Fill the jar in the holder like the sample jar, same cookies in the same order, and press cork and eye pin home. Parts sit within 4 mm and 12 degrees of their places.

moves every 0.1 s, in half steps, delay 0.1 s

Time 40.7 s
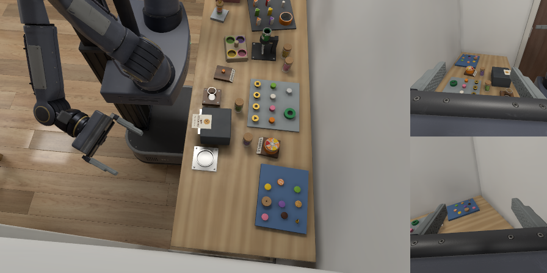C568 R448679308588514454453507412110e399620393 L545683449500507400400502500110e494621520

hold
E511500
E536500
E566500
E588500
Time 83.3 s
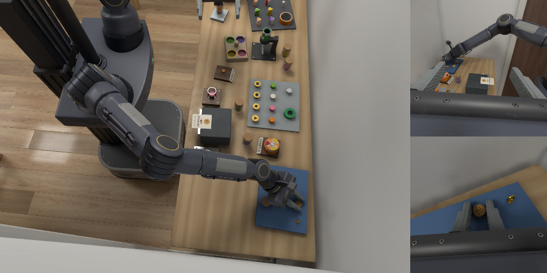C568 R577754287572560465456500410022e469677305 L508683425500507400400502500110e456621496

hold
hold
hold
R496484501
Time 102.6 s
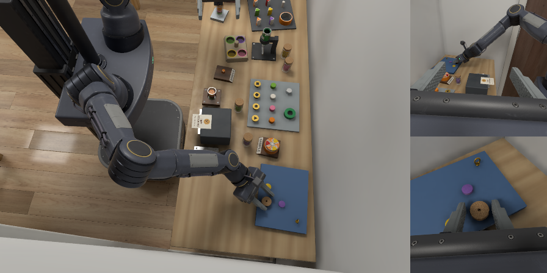C568 R550752289565563458447500415043e454664297 L508683425500507400400502500110e456621496

hold
hold
hold
hold
hold
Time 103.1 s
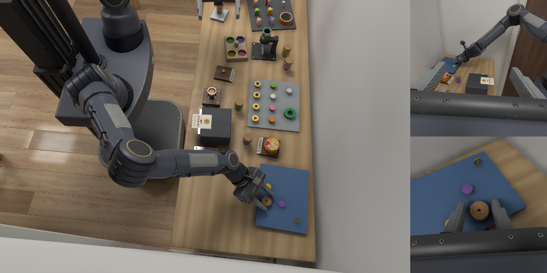C568 R550752289565563459447500415042e454664297 L508683425500507400400502500110e456621496

hold
hold
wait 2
R498486501
R498470501
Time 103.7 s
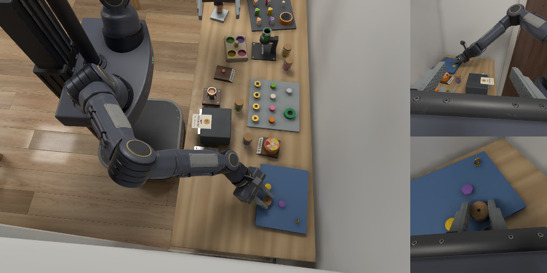C568 R550752289565563458447500415031e454663297 L508683425500507400400502500110e456621496

R499442503
R496420508
R494404525
R490408548
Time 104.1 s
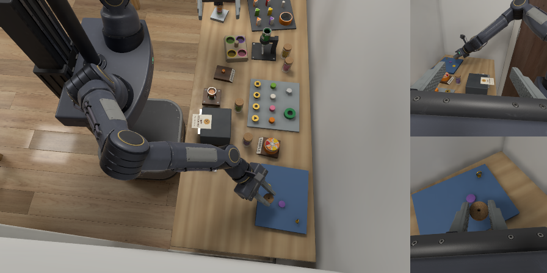C568 R549737291566563459447500415031e451651301 L508683425500507400400502500110e456621496

R488432577500494500500
R484458597500486500500
R480482609500484500500
R477494613500486500500e511494513
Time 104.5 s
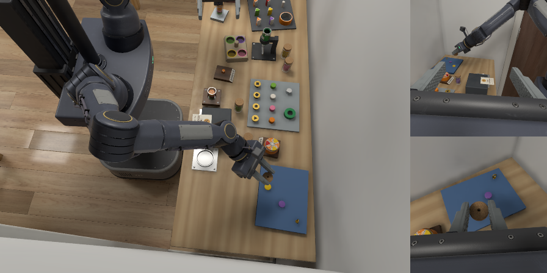C568 R546727309568563464453500412031e449642306 L508683425500507400400502500110e456621496

R475498611500488500500e517500511
R471500613500488500500
R467498608500490500500
R461500610500488500500
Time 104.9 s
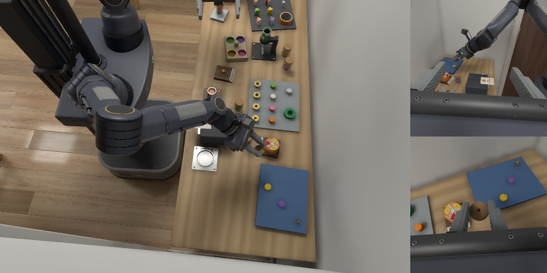C568 R541727332571563469461500408031e453641309 L508683425500507400400502500110e456621496

R458500605500488500500
R454500602500488500500
R451498603500488500500
R447498600500488500500
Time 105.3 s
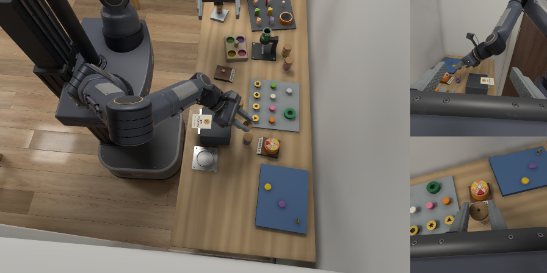C568 R533727352574563475468499405031e458641313 L508683425500507400400502500110e456621496

R444500597501488502500
R440500597501488502500
R436498594500488500500e544514544
R432500593500488500500
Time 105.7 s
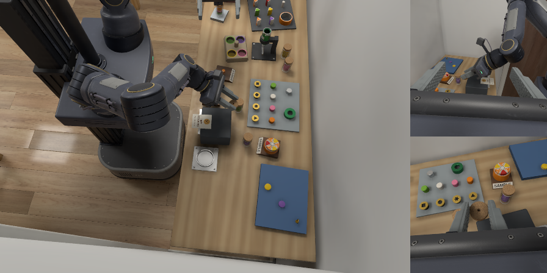C568 R519727375575563482477499403031e468642323 L508683425500507400400502500110e456621496

R432508589500488500500
R435520584500486500500
R446542567
R461558546
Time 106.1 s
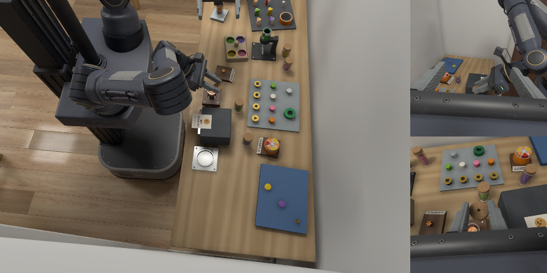C568 R507730390577563488485499401031e476646334 L508683425500507400400502500110e456621496

R480554522
R492538507
R497518499
hold
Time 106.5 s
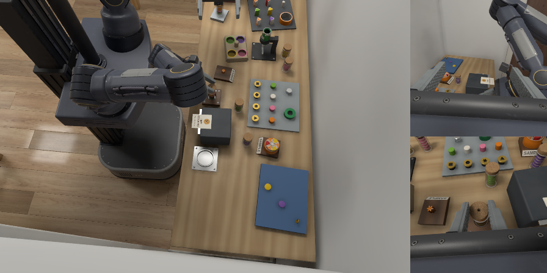C568 R504740395577563488485499401031e485656344 L508683425500507400400502500110e456621496

hold
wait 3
R497500497
hold
hold
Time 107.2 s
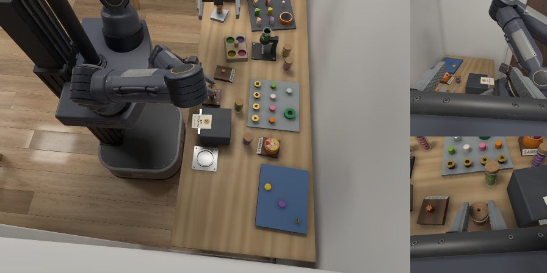C568 R504740394577563488485499401031e486657344 L508683425500507400400502500110e456621496

hold
R500502500
R500504500
R499506498
R497508499
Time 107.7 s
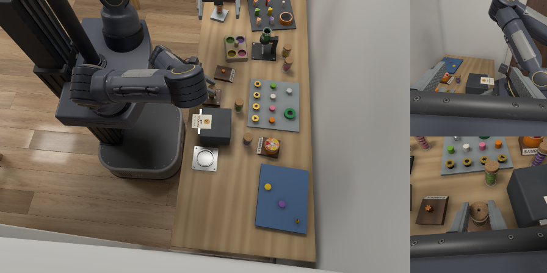C568 R504741394577563488485499401031e486658344 L508683425500507400400502500110e456621496

R497510499
R498512501
R497514499
R496518499
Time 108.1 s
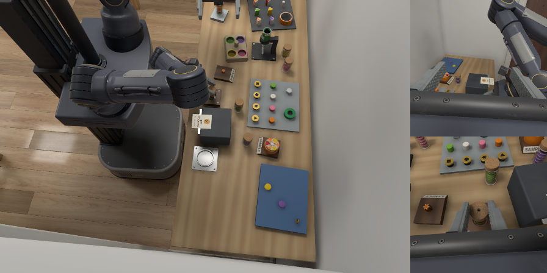C568 R504743394577563488485499401031e487659345 L508683425500507400400502500110e456621496

R496524499
R496530499
hold
hold
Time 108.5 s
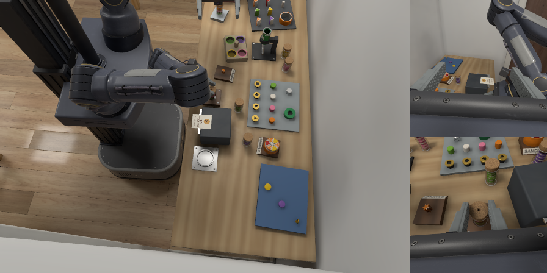C568 R504743394579560488485500401031e488661346 L508683425500507400400502500110e456621496

hold
R495518498
R495512498
R497506499
R497500499500498506510
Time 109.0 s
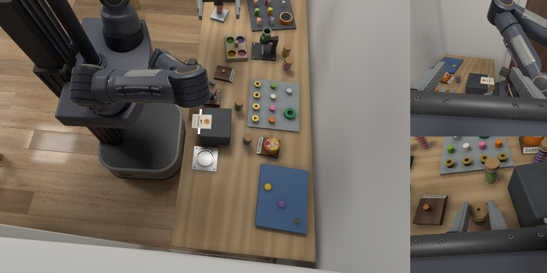C568 R504743394578562488485500401031e487660346 L508683425500507400400502500110e456621496

R497498499
hold
hold
hold
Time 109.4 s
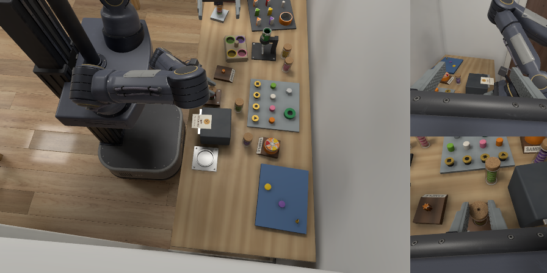C568 R504743394577563489486499401041e487659345 L508683425500507400400502500110e456621496

hold
hold
hold
R497488499
R499472498
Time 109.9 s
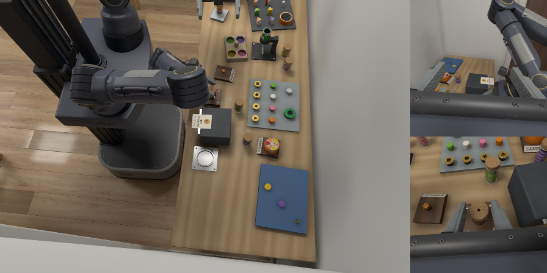C568 R504743394577563489486499401041e487659345 L508683425500507400400502500110e456621496

R505448490
R512434474e453440447
R526436448
R540452424502502499497
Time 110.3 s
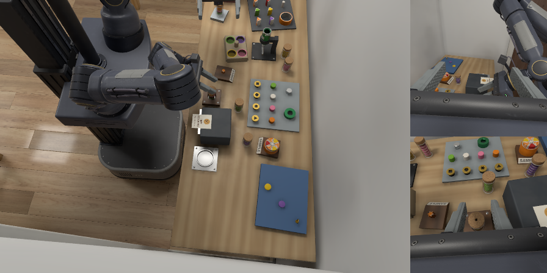C568 R507731389577563489486499401041e477647334 L508683425500507400400502500110e456621496

R550472409
R553486406
R552494404499500498500
R552498404
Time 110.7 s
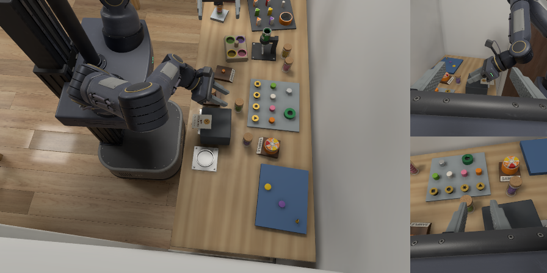C568 R518727370577563489485500401038e461640318 L508683425500507400400502500110e456621496

R552498404
R552498404499502498497
R552498404
R554500404
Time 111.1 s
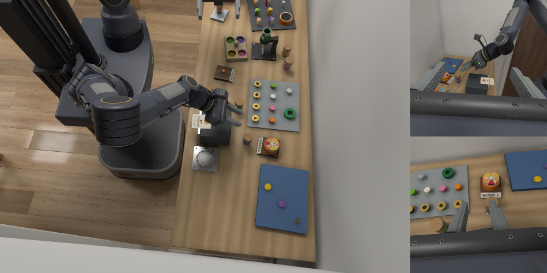C568 R530727349577562488484500401035e450638310 L508683425500507400400502500110e456621496

R553498406499500498500
R552498404
R551498407
R554498404499502498497
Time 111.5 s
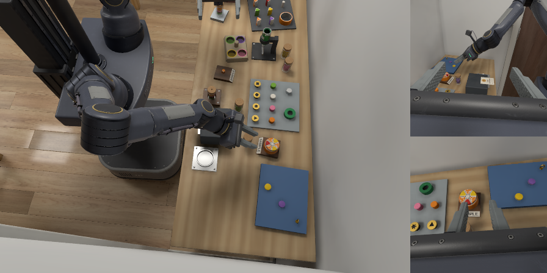C568 R541727329578562488485500401035e445639306 L508683425500507400400502500110e456621496

R553498406
R551498407
R552498404
R552496409
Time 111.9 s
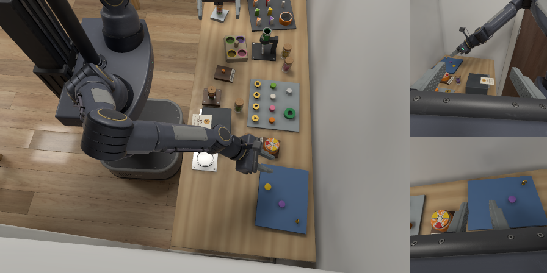C568 R553727309578562487484500401032e447641305 L508683425500507400400502500110e456621496

R553498406499502498500
R553498406501502497495
R551504407
R550508409499502498500
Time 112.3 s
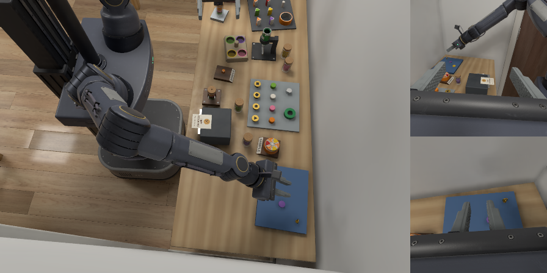C568 R563727292578561487483501401027e454643308 L508683425500507400400502500110e456621496

R547528414
R543550425497500499500
R527568452
R510576475
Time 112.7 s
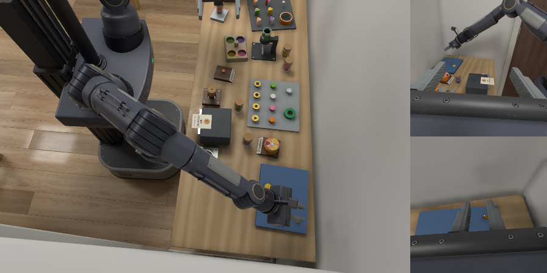C568 R573735275578561487483500401027e466654312 L508683425500507400400502500110e456621496

R501562491
R497540497
R498516501
R496504501
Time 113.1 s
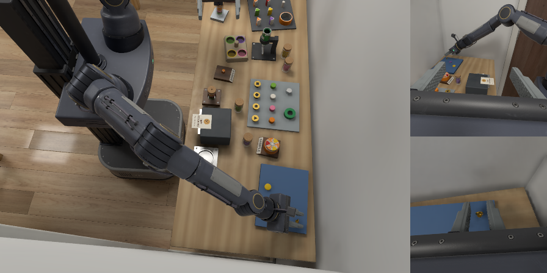C568 R574746273578560486483500401027e469666308 L508683425500507400400502500110e456621496

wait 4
R499498503
R498498505
hold
hold
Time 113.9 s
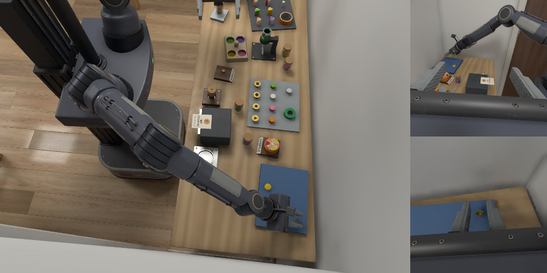C568 R574747273579560486483500401027e468666307 L508683425500507400400502500110e456621496

hold
R500504500
R502512499
R503520501
R504524499
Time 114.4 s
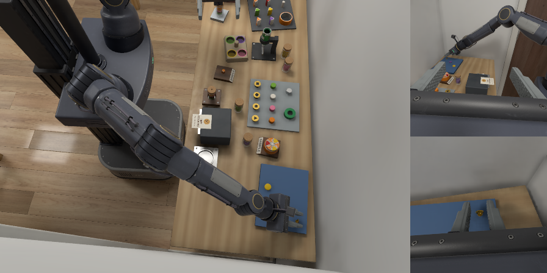C568 R574749273578560486483500401027e469669307 L508683425500507400400502500110e456621496

R502522499
R500516500
R498506501
hold
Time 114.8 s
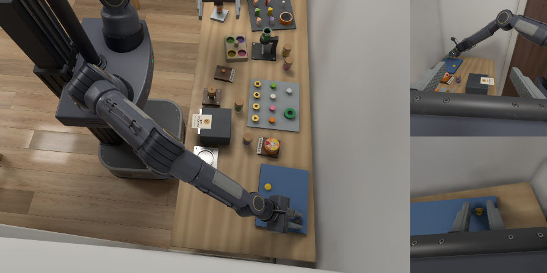C568 R575753273579560486483500401027e470672307 L508683425500507400400502500110e456621496

R498498501
R499498503500500500481
hold
hold
hold
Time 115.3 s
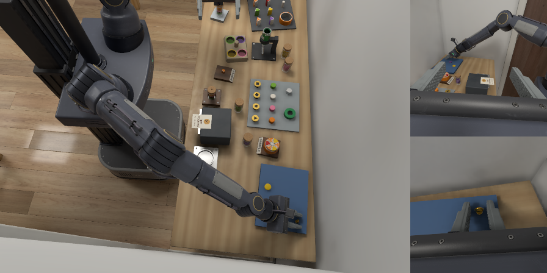C568 R575753273578560486483500401027e470672307 L508683425500507400400502500110e456621496

hold
hold
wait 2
R498484501
R496468501
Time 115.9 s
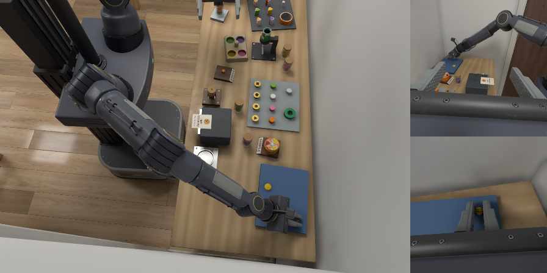C568 R575753273578560486483500401014e470672307 L508683425500507400400502500110e456621496

R494442507
R489424517
R477420541
R460432566
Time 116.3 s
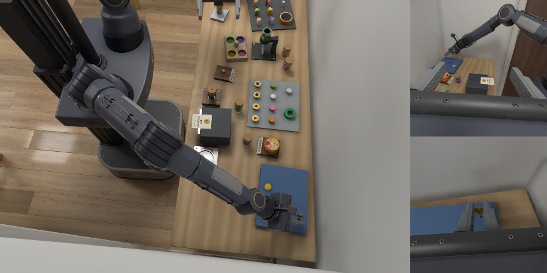C568 R574741275579560486483500401014e467658310 L508683425500507400400502500110e456621496

R448456585
R443476595502498499500
R441490600e431492451
R443494600500498500500e446498464
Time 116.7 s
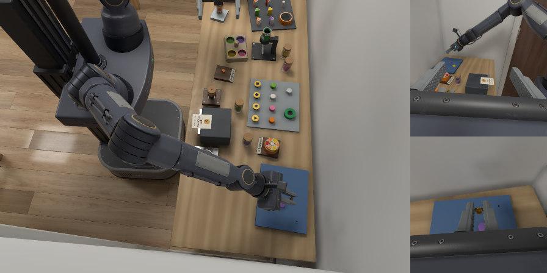C568 R563733293579560486483500401014e452650302 L508683425500507400400502500110e456621496

R444494602
R441496600500498500500
R441494600
R441496600500498500500
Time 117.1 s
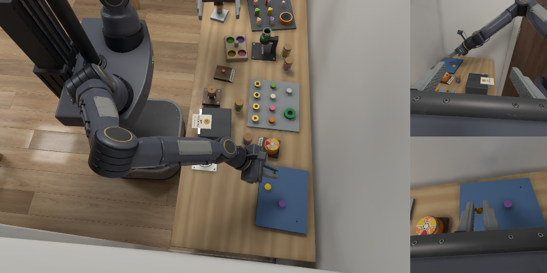C568 R551732313579560487484500401014e446650298 L508683425500507400400502500110e456621496

R442498598500498500500
R443498600
R444496597500498500500
R443496600
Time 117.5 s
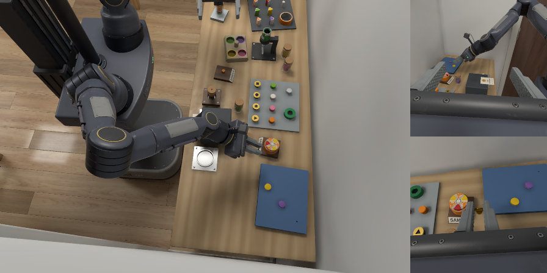C568 R541731331579560488485499401014e446649299 L508683425500507400400502500110e456621496

R443496600501498502500
R443498600
R442498598500498500500
R442496598
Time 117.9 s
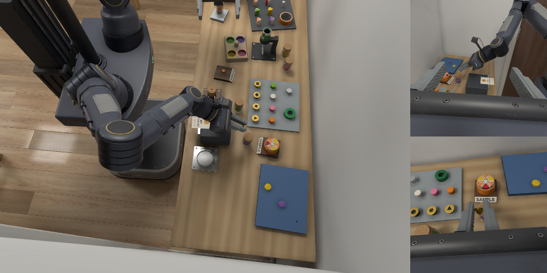C568 R528731354579560489486500401014e455650304 L508683425500507400400502500110e456621496

R443496595500498500500
R443498600
R442500598500498500500
R442500598
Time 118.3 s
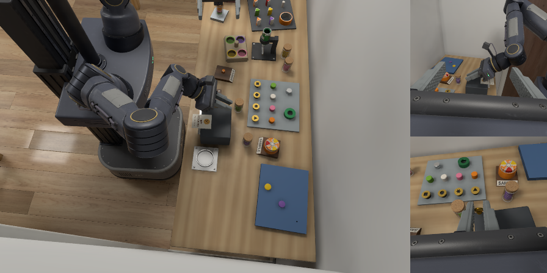C568 R516731375579560490488500401014e471654317 L508683425500507400400502500110e456621496

R446506590e578540591
R454514577
R470520552
R482520528
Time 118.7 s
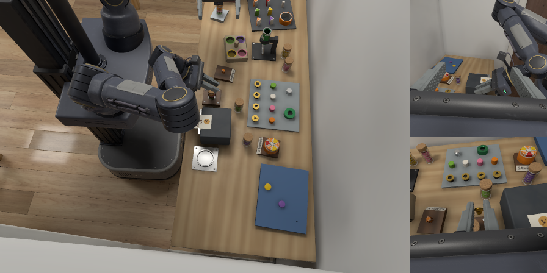C568 R506733392579560491488500401014e484662335 L508683425500507400400502500110e456621496

R493512509
R496504501
hold
R497500499500498500500
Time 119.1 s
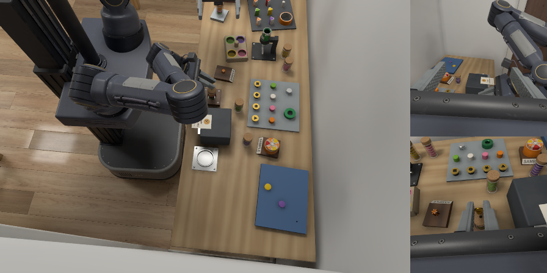C568 R504735395579560490488500401014e486664337 L508683425500507400400502500110e456621496

hold
R499498498
hold
R497502499
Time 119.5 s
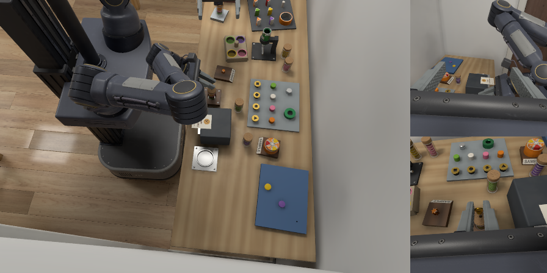C568 R504735394579560491489500401014e486664336 L508683425500507400400502500110e456621496

R496504499
R494506500
R496506499
R497508499
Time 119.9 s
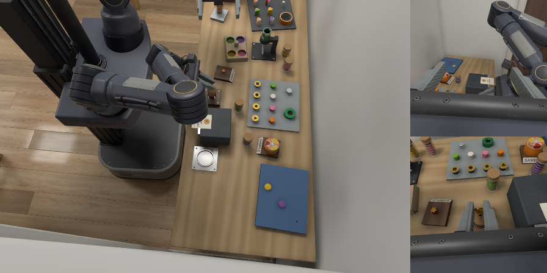C568 R504736394579560491489500401014e486664337 L508683425500507400400502500110e456621496

R498508501
R498510501
R498512501
R497514499
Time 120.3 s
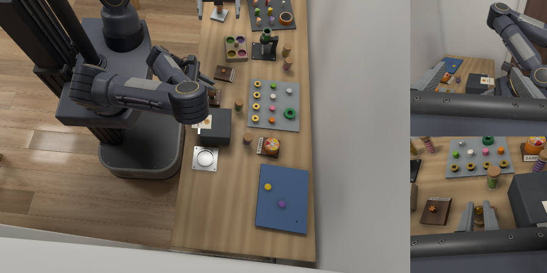C568 R504738395579560491489500401014e487667338 L508683425500507400400502500110e456621496

R497514499
R496516499
R496514499
R496512499
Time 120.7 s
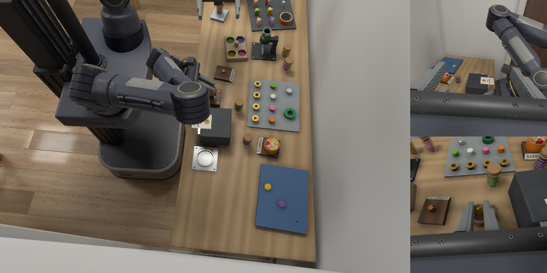C568 R504740395580559491489500401014e488669339 L508683425500507400400502500110e456621496

hold
hold
R497506499
R499500498499500504511
R499498498
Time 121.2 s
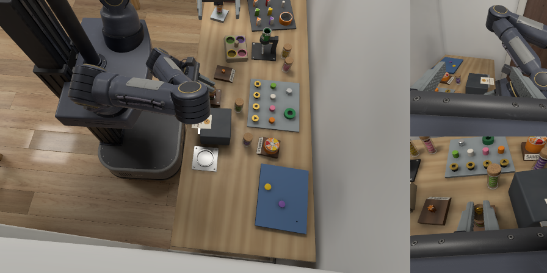C568 R504740395580559491489500401014e488668338 L508683425500507400400502500110e456621496

hold
hold
hold
hold
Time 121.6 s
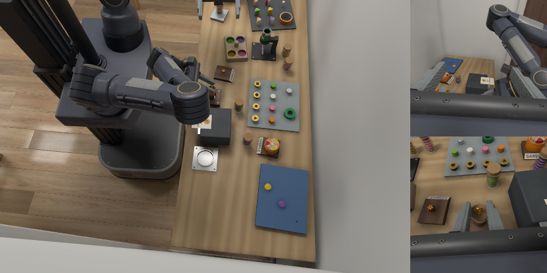C568 R504740394579560491489499401025e488668338 L508683425500507400400502500110e456621496

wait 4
R497500497
hold
hold
hold
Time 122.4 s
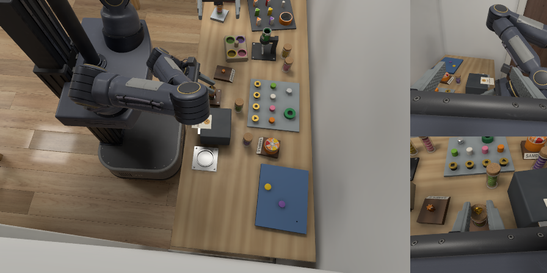C568 R504740394579560491489499401025e488668338 L508683425500507400400502500110e456621496

R500486500
R499470503500500500512
R498448513
R500430530502500499537
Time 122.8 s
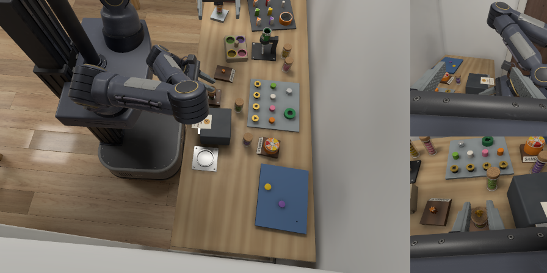C568 R504734395579560491489499401027e486663338 L508683425500507400400502500110e456621496

R504424545
R507430553500500500529
R503448544e500478528
R502468529
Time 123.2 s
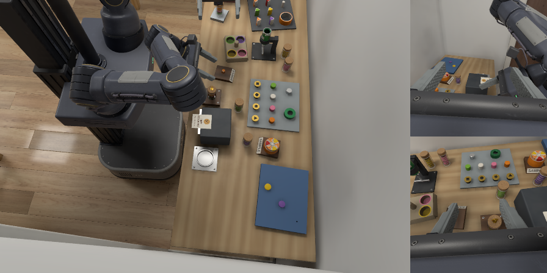C568 R505720405579560491489500401070e484655343 L508683425500507400400502500110e456621496

R500484513
hold
hold
hold
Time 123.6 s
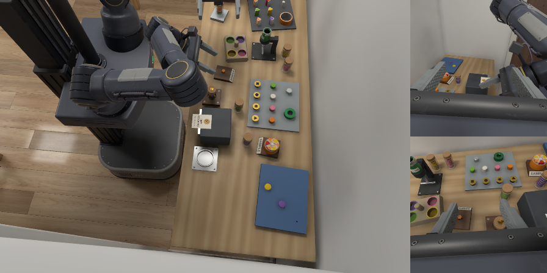C568 R505719407579560491489500401070e485654344 L508683425500507400400502500110e456621496

hold
hold
hold
hold
